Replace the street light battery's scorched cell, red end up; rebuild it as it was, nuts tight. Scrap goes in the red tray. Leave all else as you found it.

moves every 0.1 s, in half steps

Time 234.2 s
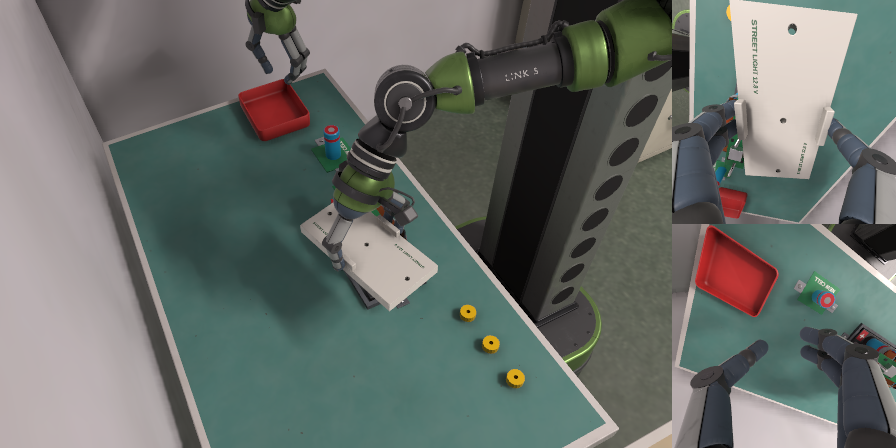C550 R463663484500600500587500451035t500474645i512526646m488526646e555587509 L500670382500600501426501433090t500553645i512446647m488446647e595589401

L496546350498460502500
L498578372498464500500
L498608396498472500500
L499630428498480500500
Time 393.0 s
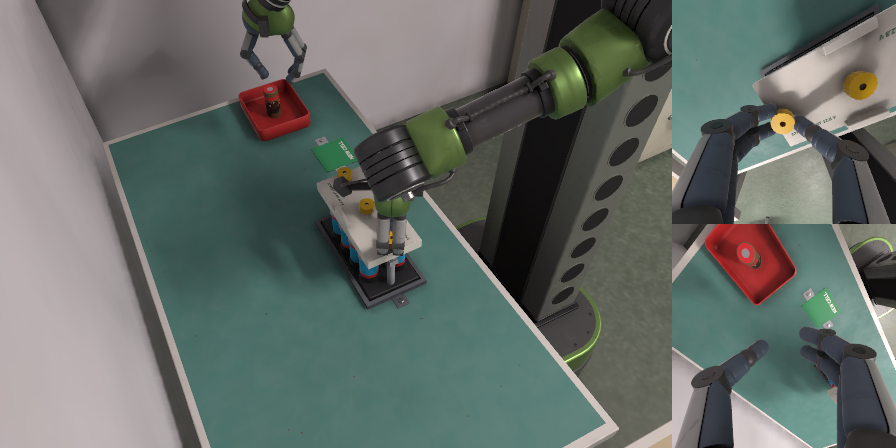C550 R462664484500600500599500488034t500474645i512525647m488525647e559586508 L510680395499600499523501597017t500518645i512483646m488485646e584590401

L502498500502666498500
L502498500502664496500
L502498500500664496500
L500498500500664496500
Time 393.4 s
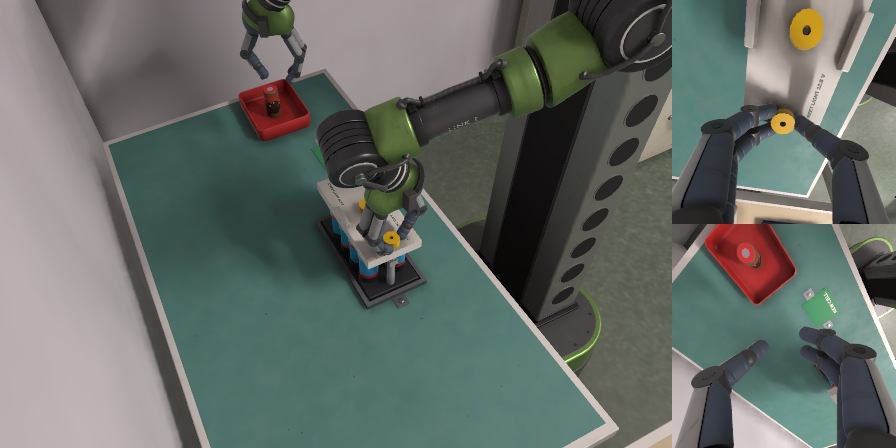C550 R462664484500600500599500488034t500474645i512525647m488525647e559586508 L510680395499600500589501545017t500518645i512484646m488485646e574590399

L502498500500666498500
L500498500498666498500
L500498500498666498500
L500500500498666498500
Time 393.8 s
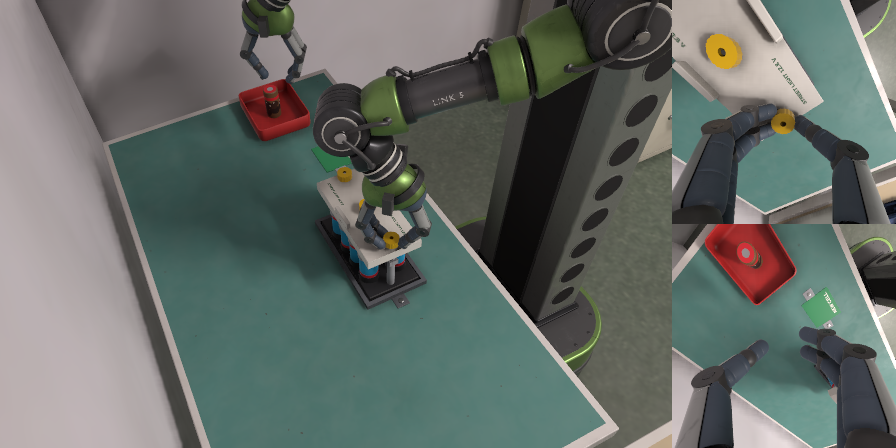C550 R462664484500600500599500488034t500474645i512525647m488525647e559586508 L510680394499600501592501460017t500518645i512484646m488485646e573590400

L500498500498666498500
L500498500498666500500
L500498500498666500500
L500500500498668500500i500506498m500506498
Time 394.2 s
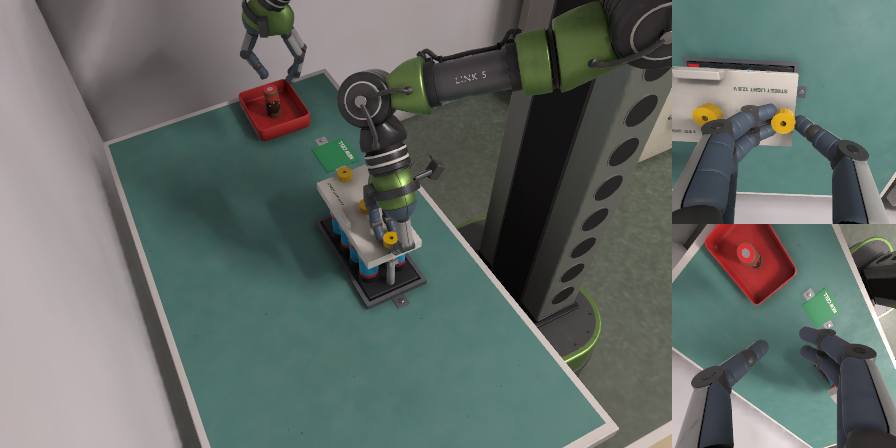C550 R462664484500600500599500488034t500474645i512525647m488525647e559586508 L510680394500600501529501404017t500518645i512484646m488485646e582590400

L500500500498668502500
L500500500498666502500
L500498500498660502500
L500498500498650502500
